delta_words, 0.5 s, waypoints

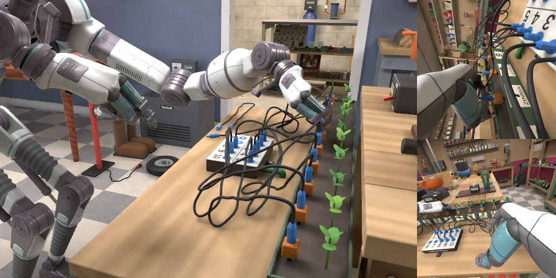R -148 213 662, 39 76 52, 81 -1 -59, 50, tips 21 9 154, 21 106 155, 9 55 93. L 294 298 853, 72 64 -27, 21 17 96, 0, tips 22 -45 132, 28 -70 134, 9 -54 83. Base. Camera 409, 0 37 93, 100 0 0

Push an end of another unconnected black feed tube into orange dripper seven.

R right 0 close 1t501500500m500500499 L down 14 away 1 tipnear 5 tipleft 1t507472483i505525482m500499496 B500500500
